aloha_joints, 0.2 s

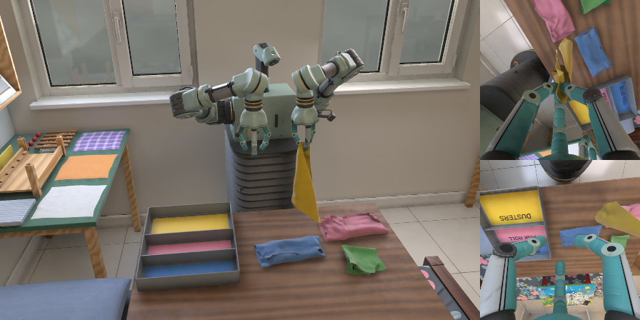R joints 117 24 -82 85 -121 141 139, 482 -116 349, 0 0 -100, 61 79 0, 50, tips 0 -33 146, 29 17 146, -28 17 147. L joints 137 12 -117 79 -80 109 19, 484 66 349, 0 5 -100, 100 -1 0, 0, tips 0 9 148, 6 -5 149, -5 -4 148. Torso joints 239. Base. Camera 1727 -331 973, -88 12 -47, 14 99 -2
[2.383, 0.216, -2.050, 1.384, -1.396, 1.906, 0.329, 0.00, 0.000, 0.009, 0.148, 0.006, -0.005, 0.149, -0.005, -0.004, 0.148, 2.033, 0.427, -1.435, 1.482, -2.119, 2.464, 2.425, 0.36, 0.000, -0.033, 0.146, 0.029, 0.017, 0.146, -0.028, 0.017, 0.147, 0.239, 0.000, 0.000, 0.000]

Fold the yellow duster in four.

[2.383, 0.216, -2.050, 1.384, -1.397, 1.906, 0.329, 0.07, 0.000, -0.007, 0.140, -0.013, 0.008, 0.135, 0.013, 0.008, 0.135, 2.033, 0.427, -1.435, 1.482, -2.120, 2.464, 2.425, 0.36, 0.000, -0.033, 0.147, 0.030, 0.017, 0.146, -0.029, 0.017, 0.147, 0.239, 0.000, 0.000, 0.000]
